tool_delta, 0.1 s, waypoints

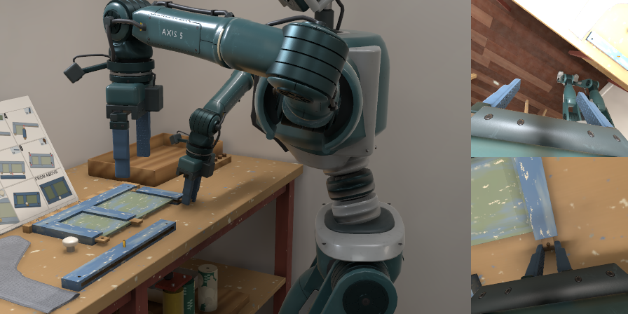R -113 565 1693, -19 98 10, 45 0 89, 21. L -153 279 1025, 0 100 0, 12 0 99, 110. Base. Camera 583, 0 26 97, 100 -1 0

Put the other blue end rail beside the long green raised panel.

R522500505500501500479 L500500500 B500500500
